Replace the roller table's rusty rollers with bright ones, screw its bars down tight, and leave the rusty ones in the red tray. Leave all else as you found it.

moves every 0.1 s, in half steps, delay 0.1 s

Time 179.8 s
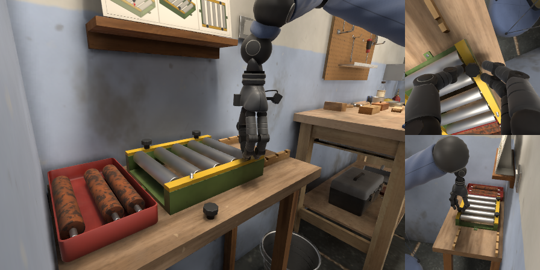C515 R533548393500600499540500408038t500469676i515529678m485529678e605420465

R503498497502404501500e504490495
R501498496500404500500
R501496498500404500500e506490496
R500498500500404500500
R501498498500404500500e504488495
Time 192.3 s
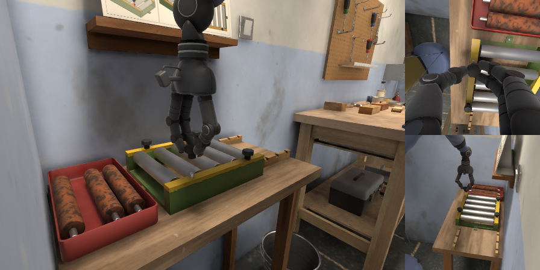C515 R495536362500600500433500574019t500479675i515521678m485520677e581387405

R500514500
hold
R501500496
R501498496
hold
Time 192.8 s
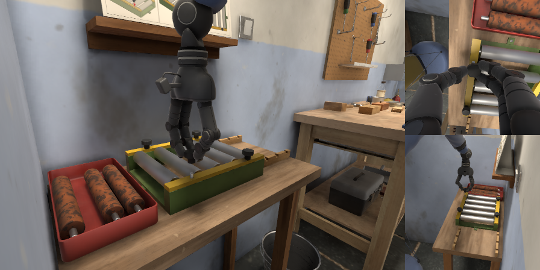C515 R495539363500600500432500574019t500479675i515521678m485520677e580388405

hold
R501498498
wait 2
R501512498
R501526498
R500528500
R500520500501500503500
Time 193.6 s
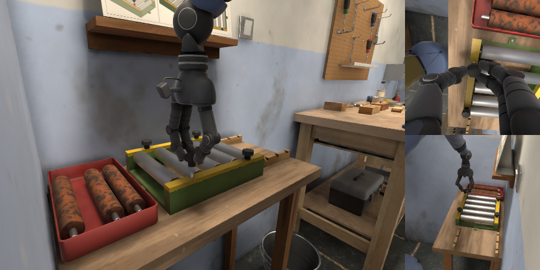C515 R495542363500600500432500574019t500479675i515521678m485520677e577391406

R501514498
R501510496
R501506496
R501506498
R501508498
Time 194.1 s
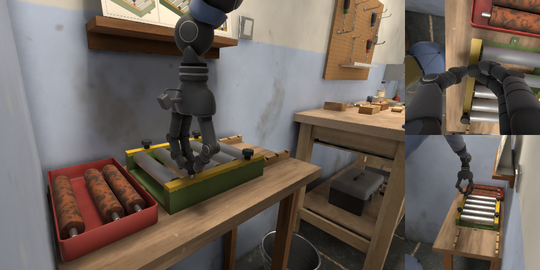C515 R495546363499600500432499574019t500479675i515521678m485520677e576392406

R501510498
hold
hold
R499502497500542500500e491516514
R497502497500584500500
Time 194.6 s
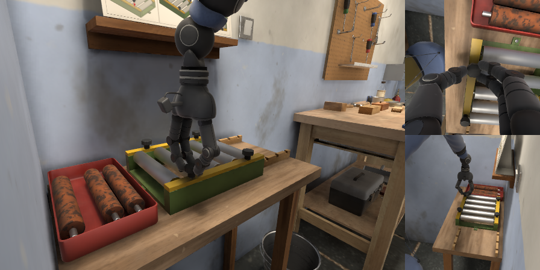C515 R495547363499600500434499576019t500479675i515520678m485520677e575393407

R497502497498602499500
R497502497498602499500e485534539
R496502499500604500500
R496502499500604500500
R496502499500604500500e487538538
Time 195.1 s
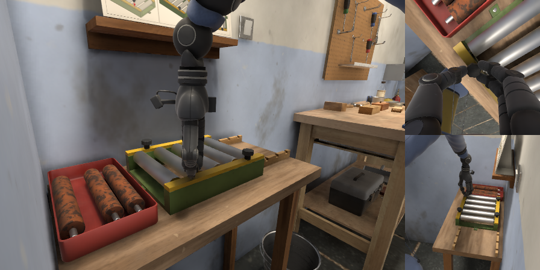C515 R494547363499600500520500598019t500479675i515520678m485520677e572401417

R496502499500604500500
R496502501500604500500
R496502501499604502500e489536532
R496502501499604502500
R497502501500604500500
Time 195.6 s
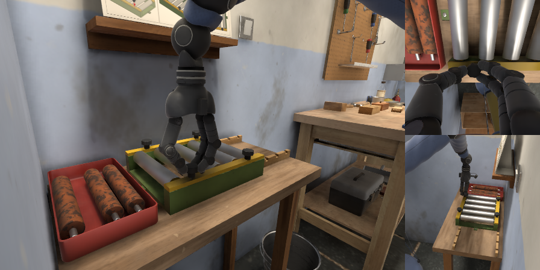C515 R494547363499600500591501541019t500479675i515520678m485520677e570410425

R497502503500604500500e490538530
R497502503500604500500
R499502502499604502500
R499502502499604502500e493536527
R499502502502604501500
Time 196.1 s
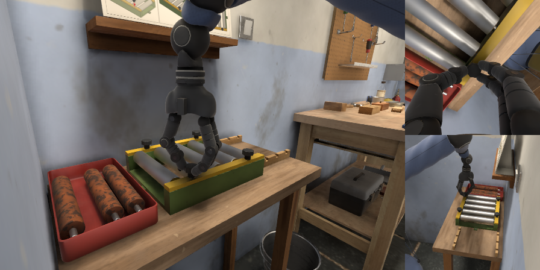C515 R494548364499600499581500442019t500479675i515521678m485520677e569419433

R499502502502604501500
R501502503500602500500t500524490i500478491e492534523
R501502503499600502500
R502502501502600501500
R502502501502600501500e492532516
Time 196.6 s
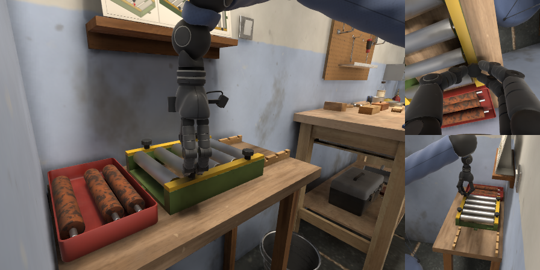C515 R494548364499600500512500401019t500480676i515521678m485520677e567427438

R502502501500600500500
R502502501500598500500e495528515
R502502501500598500500
R503502499502600501500
R503502499502600501500e492530512
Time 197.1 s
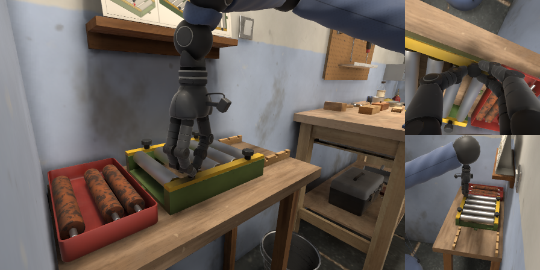C515 R495548364499600499430499429019t500480676i515521678m485520677e566434442

R501502498500600500500
R501502498500596500500t500519492i500482493m500484494e493526508
R496500499500560500500t500508497i500493498m500494498e496506499
R492498497500514500500t500499500i500501500m500501500e500480487
R492498497500468500500t500499500i500502500m500502500e505460479
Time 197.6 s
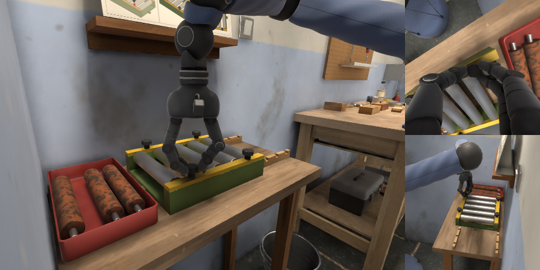C515 R495548363499600500400499492020t500477676i515520678m485520677e565435442

R496498499502432501500t500499499i500504500m500504500e507462479
R499498497502412501500t500499499i500505500m500505500
R499498497500404500500t500495500i500507501m500507501e506476489
R499498497500400500500t500494500
R501496496500398500500i500504500m500504500e507472485
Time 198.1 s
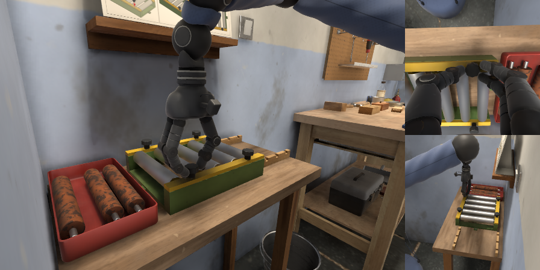C515 R494548364499600500428500431033t500472676i515527678m485526678e567426438

R503498497500398500500t500498500m500502500
R503496497500404500500m500502500
R501498496500410500500
R501498498502408501500
R501498498502404501500
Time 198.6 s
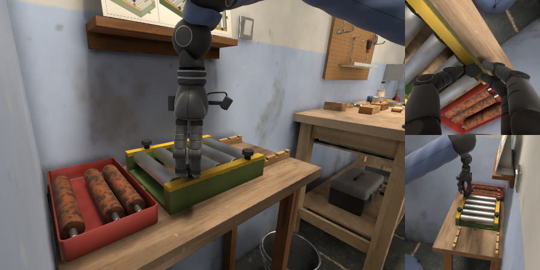C515 R494547363499600500509500400039t500468676i515530678m485529678e568420434

R503498497500400500500
R501498496500400500500
R500498500500400500500e507472479
R501496498500398500500
R501496498500398500500
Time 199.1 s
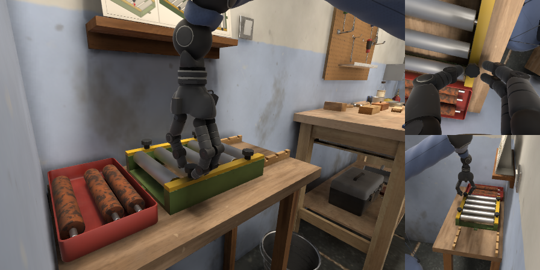C515 R494548363499600500585500447039t500468676i515530678m485530678e570413429

R501498498500400500500e506472477
R501498498502400501500
R501498498502400501500
R501498498500400500500e507474473
R501498498500400500500
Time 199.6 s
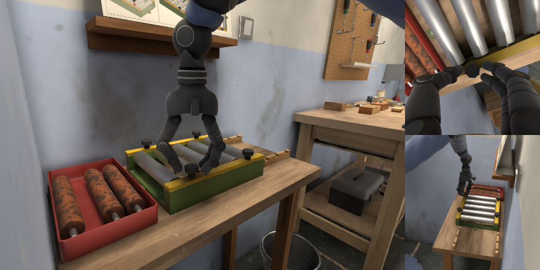C515 R494548364499600500589500545039t500468676i515530678m485530678e572405421

R501498498500398500500
R501498498500398500500e506474468
R500498500500400500500
R501496498500400500500
R501496498500400500500e504474463
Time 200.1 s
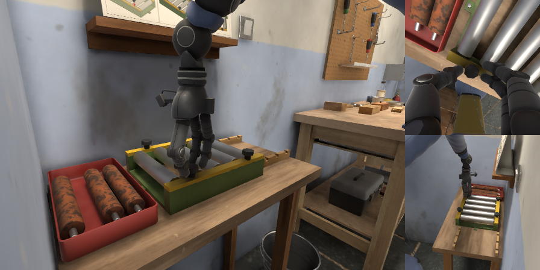C515 R494548364499600500526500597039t500468676i515530678m485530678e574397412

R499498497500398500500
R499498497502396501500
R499498497500398500500t500501500i500498500m500498500
R501498496500428500500t500510500i500490500m500490500e502486469
R501498498500466500500t500511500i500489500m500489500
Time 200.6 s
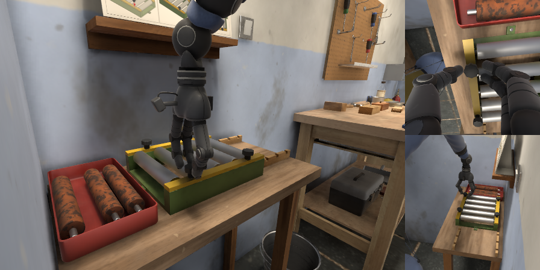C515 R494548364499600500436499577034t500471676i515527678m485527678e575390402

R501498498500488500500t500507500i500490500m500490500
Rt500503498i500500499m500500499
Rt500512495i500496497m500495497
R500498500t500523490i500488494m500488494
R500496500502504501500t500526488i500485493m500485493
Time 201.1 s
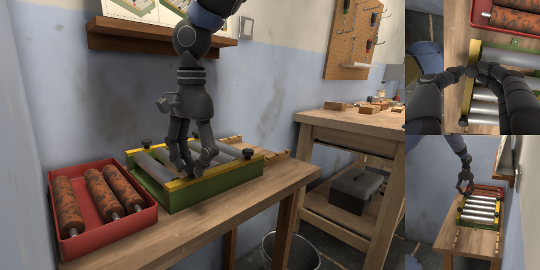C515 R494548363499600500431500573022t500474676i515518676m485519676e575390401

R499496502502536501500t500528488i500484494m500482493e490530547
R499496502500576500500
R499496504497600501500
R499496502500604500500
R499496502502606501500
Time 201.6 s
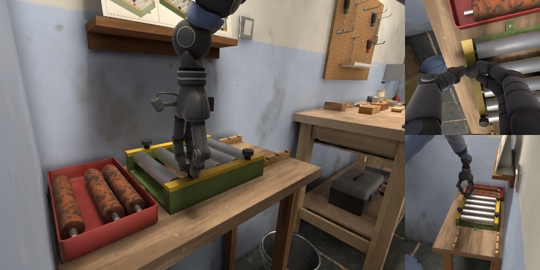C515 R494548363499600499488500599019t500476676i515517676m485518676e574398413

R500496500502606501500e490532537
R502496501500606500500
R502496501500604500500e490532535
R502496501500604500500
R502496501500606500500
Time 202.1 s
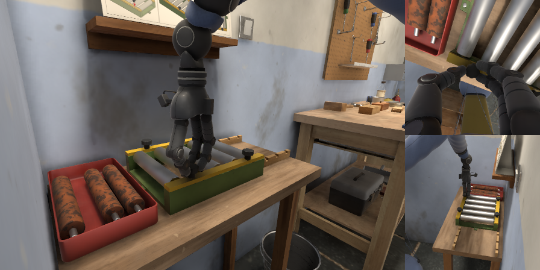C515 R494548363499600500573501568019t500476676i515517676m485518676e572406423

R502496501500606500500e492534531
R503496499500606500500
R503496499502606501500
R501496498500604500500e490534524
R501496498500604500500
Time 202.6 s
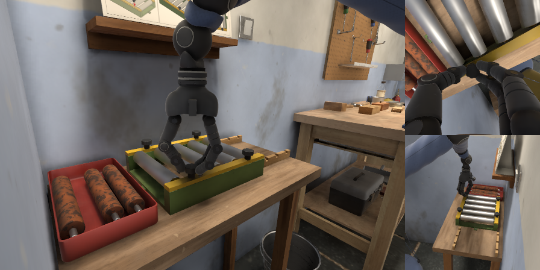C515 R494548363499600500598501480019t500477676i515517676m485518676e570414430

R501496498500604500500
R501496498500604500500e490534522
R501496496500602500500
R499496496502596501500e493516508
R499496496502592501500e495510503
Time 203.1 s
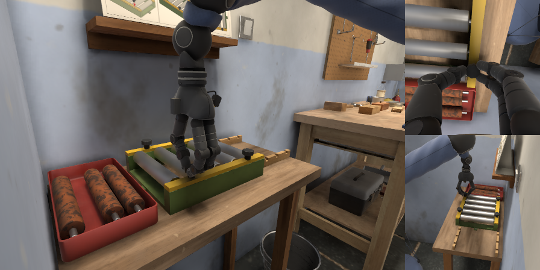C515 R494548363500600500549500413019t500477676i515517676m485519676e568422435

R499496496502592501500
R499496497499596502500e493528515
R497496497499598502500
R497496497500598500500
R496496499500598500500e490530511
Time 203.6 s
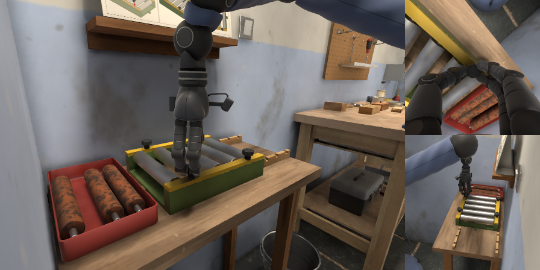C515 R494548363499600500456499410019t500477676i515517676m485519676e566429439

R496496499502598501500
R496496499502598501500e492524510
R496496499500598500500
R496496501500598500500e494526511
R496496501500574500500t500513495i500492497m500491497
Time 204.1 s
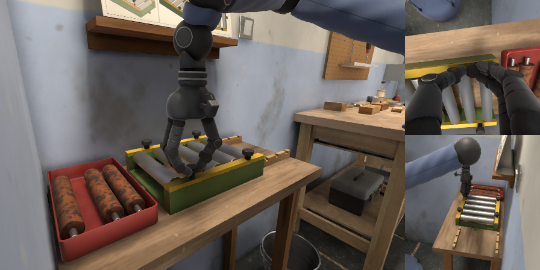C515 R494548363500600500402499478019t500477676i515517676m485519676e565435442

Rt500501500i500499500m500500501e501494496
R496496501502484501500t500499500i500502500m500502500e508460482
R498496499502442501500t500499500i500503500m500503500e510452478
R500498500502416501500t500498499i500504500m500504500
R500498500500404500500t500496499i500507500m500507500e506474487
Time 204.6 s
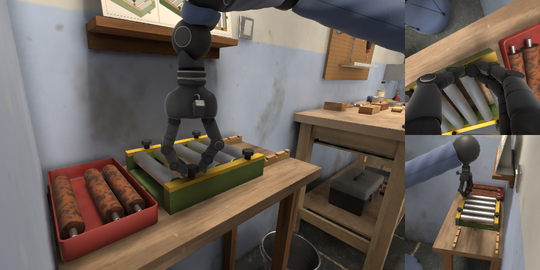C515 R494548363499600500405500467025t500473677i515520676m485521677e566428438

R501498498500400500500t500495500i500508501m500507501
R501498496500402500500t500497500m500506501e506474483
R503498497500408500500i500504502
R501496496500410500500t500500501e502490494
R501496496502406501500
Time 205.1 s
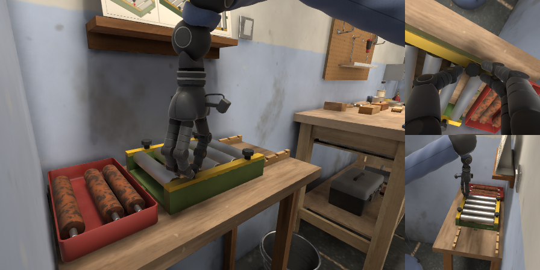C515 R494548363499600500465500406038t500468676i515529678m485529678e568422435

R501498498502400501500i500501500m500501500
R503498497500398500500e506476483
R501498496500400500500
R501498498500400500500
R501498498500400500500e508472477
